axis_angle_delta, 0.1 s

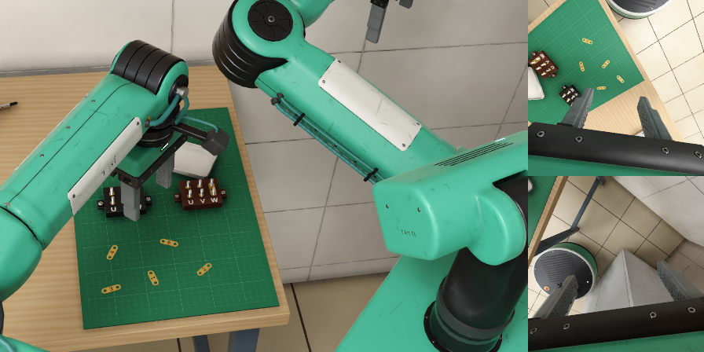R 408 -572 1110, 0 0 -100, 0 -100 0, 110. L 501 -56 1068, 0 0 -100, -3 100 0, 62. Camera 23 565 1969, 30 -61 -73, -83 -54 10

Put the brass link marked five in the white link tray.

right position: 0.0 0.0 0.0; rotation: -0.63 -0.75 0.22 0.1
left position: 1.1 -1.6 -3.4; rotation: -0.04 0.07 1.00 6.5; gripper: 4.1
